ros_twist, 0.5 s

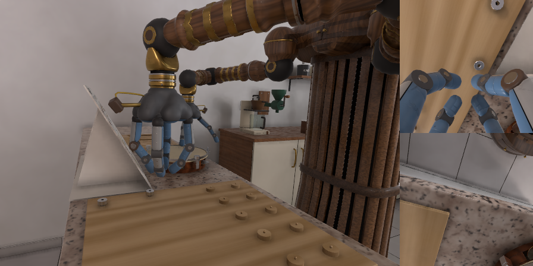R 497 -342 910, 2 4 -100, 45 89 4, 195, tips 0 -137 159, 138 0 162, 0 138 162, -138 0 162. L 730 135 955, -1 -1 -100, 91 -40 -1, 28, tips 0 23 179, 24 0 179, -1 -24 178, -24 1 179. Base. Camera 864 655 1121, -39 -91 -16, -92 39 3

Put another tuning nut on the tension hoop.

right_twist: {linear: {x: 0.000, y: -0.001, z: 0.000}, angular: {x: 0.00, y: 0.00, z: 0.00}}
right_gripper: {position: 0.195}
right_thumb: {thumb_x: 0.000, thumb_y: 0.000, thumb_z: 0.000}
right_index: {index_x: 0.000, index_y: 0.000, index_z: 0.000}
right_middle: {middle_x: 0.002, middle_y: 0.002, middle_z: 0.001}
right_ring: {ring_x: 0.000, ring_y: 0.000, ring_z: 0.000}
left_twist: {linear: {x: 0.034, y: 0.001, z: -0.020}, angular: {x: -0.07, y: -0.02, z: 0.08}}
left_gripper: {position: 0.028}
left_thumb: {thumb_x: 0.000, thumb_y: 0.000, thumb_z: 0.000}
left_index: {index_x: 0.000, index_y: 0.000, index_z: 0.000}
left_middle: {middle_x: 0.000, middle_y: 0.000, middle_z: 0.000}
left_ring: {ring_x: 0.000, ring_y: 0.000, ring_z: 0.000}
cmd_vel: {linear: {x: 0.000, y: 0.000}, angular: {z: 0.000}}
